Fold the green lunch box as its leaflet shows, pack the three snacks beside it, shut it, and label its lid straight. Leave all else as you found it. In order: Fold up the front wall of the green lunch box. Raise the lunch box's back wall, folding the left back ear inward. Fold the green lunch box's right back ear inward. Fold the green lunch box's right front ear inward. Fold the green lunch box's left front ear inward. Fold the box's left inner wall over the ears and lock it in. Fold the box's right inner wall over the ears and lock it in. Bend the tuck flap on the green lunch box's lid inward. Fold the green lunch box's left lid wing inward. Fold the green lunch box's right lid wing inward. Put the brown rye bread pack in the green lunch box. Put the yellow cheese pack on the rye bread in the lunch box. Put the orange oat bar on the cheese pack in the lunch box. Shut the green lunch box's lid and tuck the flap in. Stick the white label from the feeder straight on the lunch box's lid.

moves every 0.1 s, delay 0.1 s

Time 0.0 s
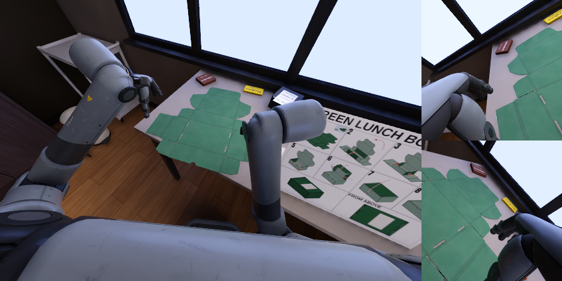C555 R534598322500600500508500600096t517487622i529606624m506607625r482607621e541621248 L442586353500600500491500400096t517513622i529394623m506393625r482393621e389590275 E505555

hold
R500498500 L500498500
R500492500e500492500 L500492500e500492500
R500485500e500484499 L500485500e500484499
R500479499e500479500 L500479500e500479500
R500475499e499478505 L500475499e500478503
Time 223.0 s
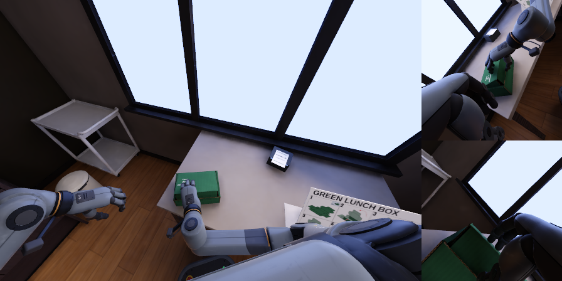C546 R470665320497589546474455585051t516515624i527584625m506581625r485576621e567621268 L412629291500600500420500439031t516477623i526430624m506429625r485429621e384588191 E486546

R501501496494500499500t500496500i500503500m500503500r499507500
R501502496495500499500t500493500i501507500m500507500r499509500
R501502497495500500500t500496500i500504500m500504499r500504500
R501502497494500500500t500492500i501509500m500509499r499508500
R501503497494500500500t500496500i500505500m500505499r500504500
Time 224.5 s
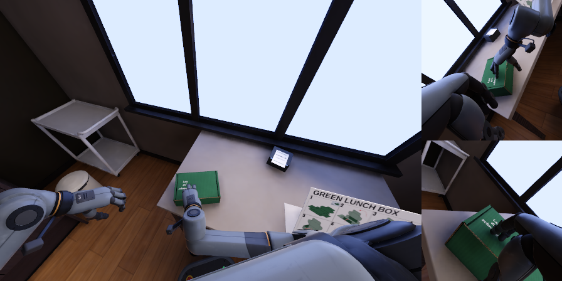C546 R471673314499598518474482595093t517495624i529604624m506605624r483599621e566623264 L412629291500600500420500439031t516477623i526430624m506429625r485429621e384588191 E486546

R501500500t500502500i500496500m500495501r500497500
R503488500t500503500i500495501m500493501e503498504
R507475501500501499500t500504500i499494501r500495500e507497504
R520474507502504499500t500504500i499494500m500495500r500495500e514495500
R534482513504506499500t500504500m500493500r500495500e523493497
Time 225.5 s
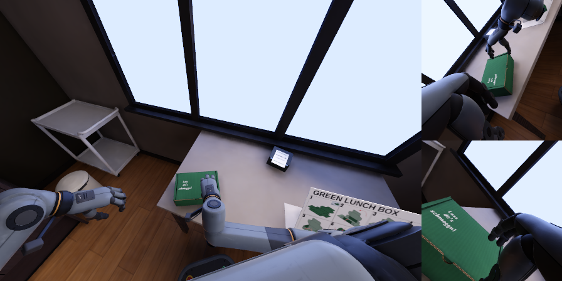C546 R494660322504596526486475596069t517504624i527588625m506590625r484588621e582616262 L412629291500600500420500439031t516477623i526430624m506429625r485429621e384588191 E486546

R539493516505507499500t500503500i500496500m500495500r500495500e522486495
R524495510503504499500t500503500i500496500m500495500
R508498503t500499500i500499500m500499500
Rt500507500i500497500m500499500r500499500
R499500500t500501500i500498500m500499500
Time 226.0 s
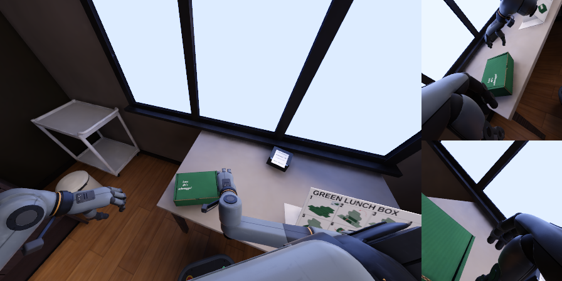C546 R510657329509594532494468595056t517510624i527582625m506582625r484582621e592611260 L412629291500600500420500439031t516477623i526430624m506429625r485429621e384588191 E486546

Rt500503500i500497500m500498500
Rt501512498i499492499m500494499
R501500501501501500500t500500499i500501500m500499500
R502498508503502501500i500502500
R506495520506504502500e496504497
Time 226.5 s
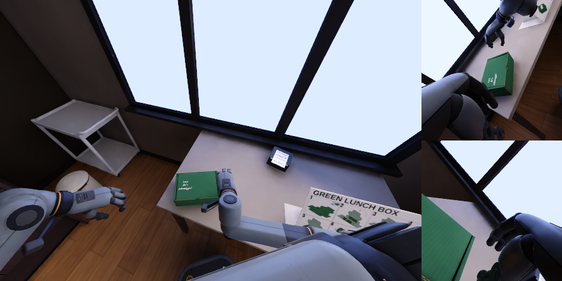C546 R510657329509594533495468594042t517519623i526577624m506579624r484581621e592611260 L412629291500600500420500439031t516477623i526430624m506429625r485429621e384588191 E486546

R512491532510508503500t500497501e492507493
R519489542513511504500e489509491
R529487549516513504500e487510490
R541488550518515502500e485511487
R553493547517516500500e483511485
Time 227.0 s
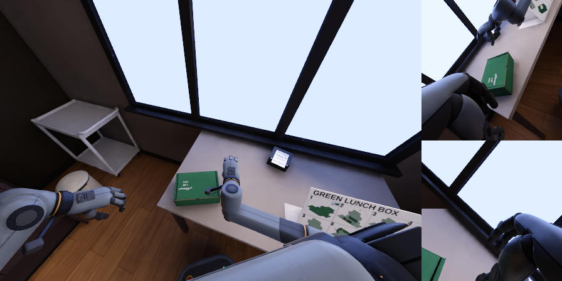C546 R519652349511586550512449585052t517513624i527580625m506581625r484581621e587615257 L412629291500600500420500439031t516477623i526430624m506429625r485429621e384588191 E486546

R564499541515517498500e482511484
R572508531512517497500e481511483
R576517519509516496500e481509482
R575525507505515495500e482507483
R571530496501513495500e483506484
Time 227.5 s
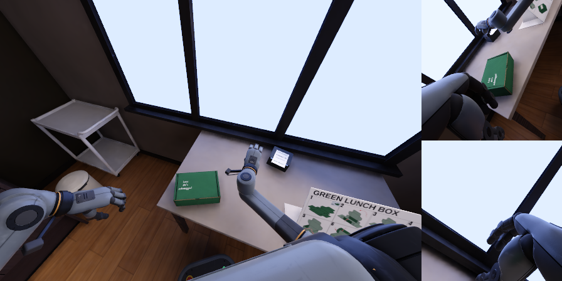C546 R555653369532571563532430564051t517513624i527581625m506581625r484581621e577620248 L412629291500600500420500439031t516477623i526430624m506429625r485429621e384588191 E486546

R562532488498511496500e486505486
R551531483497509497500e488503488
R537525484497507497500e490502492
R523517488498505498500e494501495
R510507495e497501498
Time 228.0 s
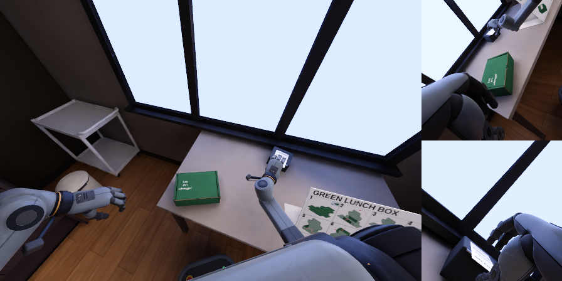C546 R587669363548570553539429559051t517513624i527581625m506581625r484581621e570623241 L412629291500600500420500439031t516477623i526430624m506429625r485429621e384588191 E486546

hold
R500500500
hold
Rt500501500i500499500m500499500
R502501504499500500500t500505500i500495500m500495500r500495500
R507503510t500506500m500494500
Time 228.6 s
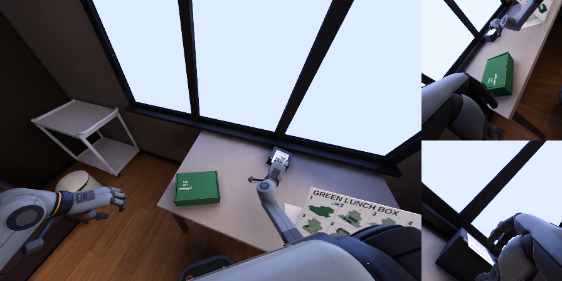C546 R590671361550570552539429558051t517513624i527580625m506581625r484581621e569623241 L412629291500600500420500439031t516477623i526430624m506429625r485429621e384588191 E486546

R509504513t500510500i499490500m500490500r501490500
R509504513500500501500t500505500i499495500m500494500r500495500
R508502512t500504500i500495500m500494500r500495500
R507501510t500505500i500495500m500495500r500495500
R505499506
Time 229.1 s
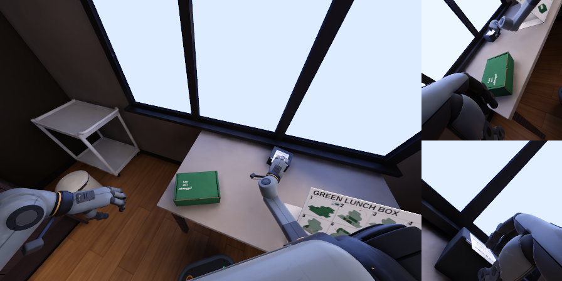C546 R594673367549571551540430559033t517521624i526571625m506570625r485572621e570623247 L412629291500600500420500439031t516477623i526430624m506429625r485429621e384588191 E486546

R502499502t500502500i500499500m500499500r500496500
Rt500508498i500495499m500497499
Rt500502500i500499500m500500499
Rt500500499m500499500
Rt500503500i500496500m500496500r500495500
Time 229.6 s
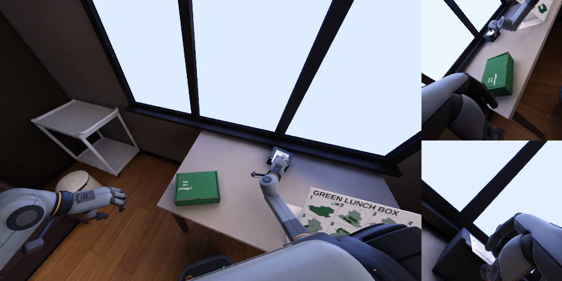C546 R595673369549571551540430559020t517529623i525565624m506566624r486567621e571623249 L412629291500600500420500439031t516477623i526430624m506429625r485429621e384588191 E486546

Rt500504500
Rt500503500i500495500m500495500r500495500
Rt500503500i500496500m500495500r500495500
Rt500503500i500496500m500495500r500495500
Rt500503500i500495500m500495500r500495500
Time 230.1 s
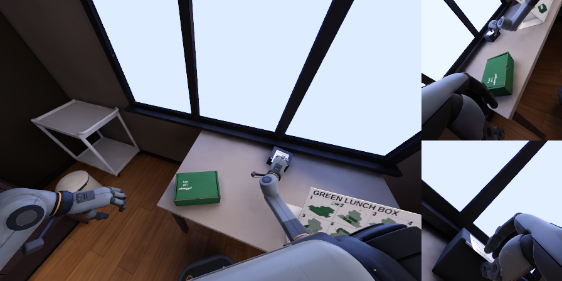C546 R595673369549571551540430559013t517531623i525561625m506560624r486561621e571623249 L412629291500600500420500439031t516477623i526430624m506429625r485429621e384588191 E486546

Rt500504500i500495500m500495500r500495500
Rt500504500i500495500m500495500r500495500
Rt500504500i500499500m500499500r500495500
Rt500503499i500498499m500499499r500495500
Rt501506498i500497498m500498498
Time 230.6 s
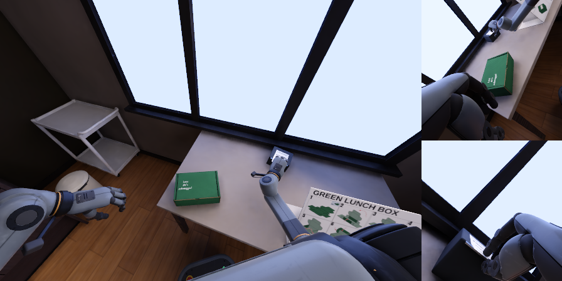C546 R595672369549570551540430559004t517535624i524556625m506555625r487554621e571623249 L413629291500600500420500439031t516477623i526430624m506429625r485429621e384588191 E486546

Rt501505498i500496498
Rt500506499i500495499m500496499r500498499
hold
hold
Rt501505498m500496498
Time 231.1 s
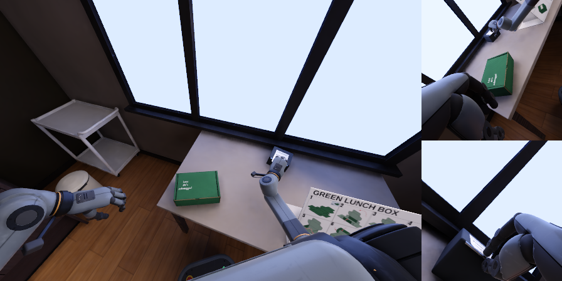C546 R595672369549570551540429559003t517536624i524555625m506556625r487551621e571623249 L413629291500600500420500439031t516477623i526430624m506429625r485429621e384588191 E486546

Li500499500m500501500
R500498500 L507504512500503501500t500499500i500501500r500501500
R499493498 L517511529499508503500t501500500i500499500
R498486497 L522515541498511504500t501498500i500501500
R498478497t500504499 L523516543498512504500t501490498i500504499m500503499r500502500
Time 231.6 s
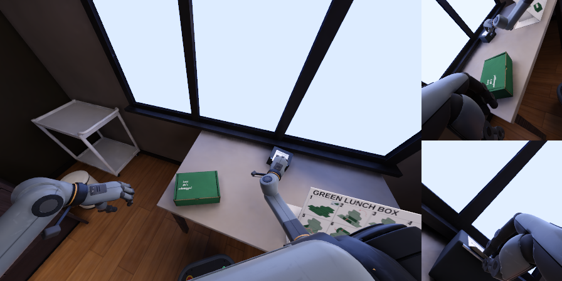C546 R595670369549571551540430559000t517538623i524554625m506553624r487550621e571623248 L417632299497600499416497446030t517477623i526430624m506430625r485430621e381589199 E486546

R498471497i500497499m500499500 L524515542499512504500t500499500i500500501m500501500
R499466497 L525515542499512504500t500491498i500505499m500504499r500502500
R498464496 L525515542499512505500t499503501i500500501m500501500
R495464496 L525515542499512505500t500497500i500503500m500501500r500502500
R482470494500497500500m500498499 L525515542499512504500t501491498i500505499m500503499r500501500
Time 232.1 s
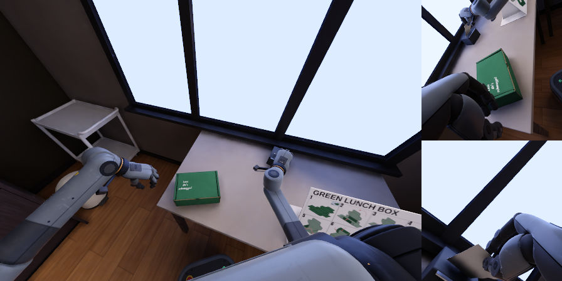C546 R593653367549571551540430559000t517539622i524553624m506553624r487549621e569623241 L430641322488599497406487467021t517471623i525433624m506433624r486432621e382596233 E486546

R464479491500494499500e501498487 L524515542499512504500t500499500i500502499m500501500r500502500
R452490488500492499500e505497487 L524515541500512504500t501494499i500504499m500503500
R447496487500491500500e500498487 L524515541500512504500t500503501i500499500m500499500
R445499487500491500500 L518511530500508503500t500496499i500503500m500501500
R445500487500490500500e497499492 L508504513500503501500t499506501i500498501m500499500
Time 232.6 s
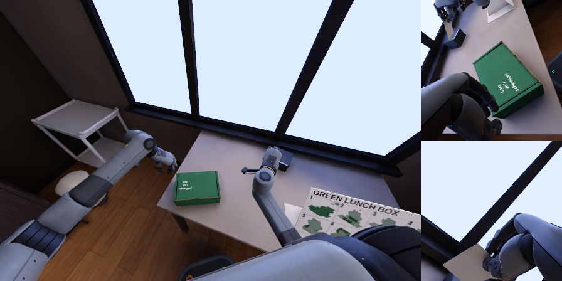C546 R570644361542571557532430564000t517539623i524553624m506552624r487549620e568622234 L443650345480598498403479489013t518466622i525437623m506435624r486434621e396597262 E486546

R444499487501490500500e504498497 Li500498501m500499501
R444498486501490500500e502499499 Lt500506502
R445499487500490500500e495501499 Lt500503501
R446500488499491500500e491502499
R445500489500490501500e495502505
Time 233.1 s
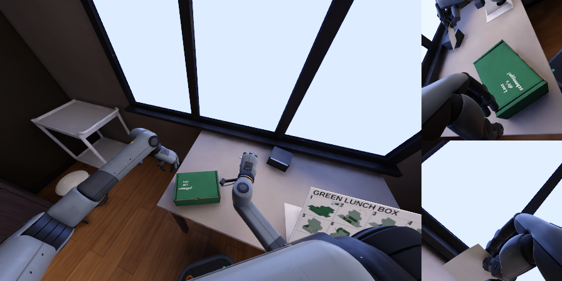C546 R539644355531570564519429568000t517539623i524553624m506552624r487549620e567622232 L444650346479598498403479490020t517472624i525435624m506434625r486434621e399596266 E486546

R444500488500490501500e500502511
R445499487500490500500e495503510
R446499487500490500500e493504513
R445499487500490500500e493504517
R445499488500491500500e493504522
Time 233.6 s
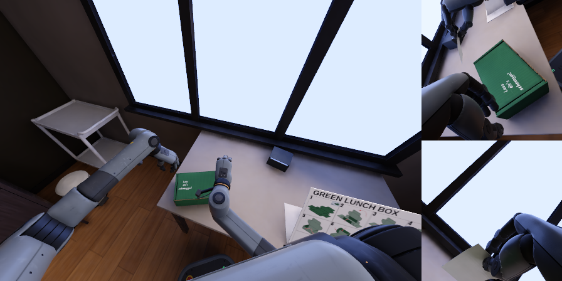C546 R508644348519570569506429570000t517539623i524553624m506552624r487549620e563624236 L444650346479598498403479490020t517472623i525435624m506434625r486434621e399596266 E486546

R445500488499491501500e490504524
R445499488499490501500e490503528
R460499491500492500500e492502521
R483500496e496501508
Re500500501
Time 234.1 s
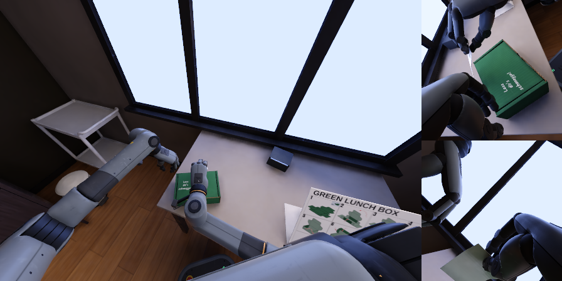C546 R482644342508570571496429570000t517539623i524553624m506552624r487549620e559626249 L444650346479598498403479490020t517472623i525435624m506434625r486434621e399596266 E486546

hold
hold
Rt499502500m500497499
R501501498
R502507491500498498500
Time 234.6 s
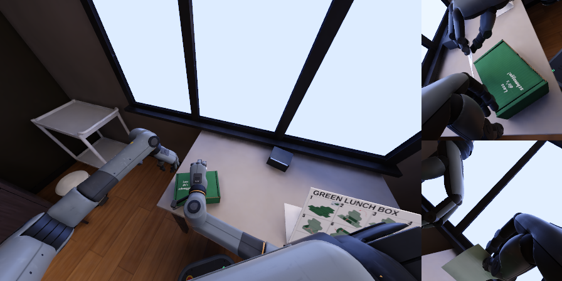C546 R482644342508570571496429571000t517538623i524553624m506552624r487549620e558626249 L444650346479598498403479490020t517472623i525435624m506434625r486434621e399596266 E486546

R503514485500496497500t500504499
R503517484500496497500
R502518486500497497500 L503501499
R502519486 L512505497
R502521484 L522508494
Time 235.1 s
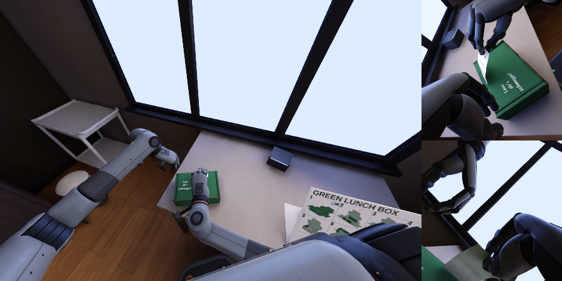C546 R483652335507570571488430570000t517538623i524553624m506552624r487549620e563625247 L445651346479598498403479490020t517472623i525435624m506434625r486435621e399596266 E486546

R501522483 L527509493
R501522485 L529510493500499500500
R501524488 L528509493
R501523491 L525508493
R500514495 L514505496
